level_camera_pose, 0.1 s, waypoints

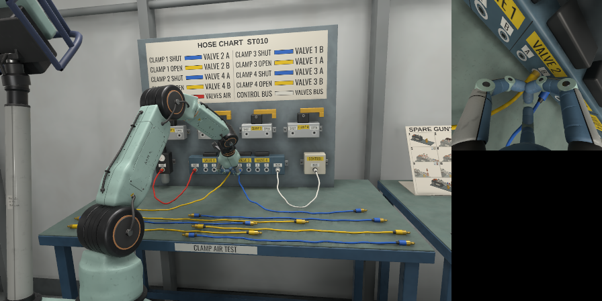R 5 367 1360, 4 75 66, 98 -17 12, 1, tips 0 -10 134, 7 2 129, -5 6 135. Base. Camera 463, -1 19 98, 100 4 0
R501592590504575566598483512001t500500500i500500500m500500500 B500500500

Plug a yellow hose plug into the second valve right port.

R501592591504574567598483512000t500513492i493498495m518486484 B501500500
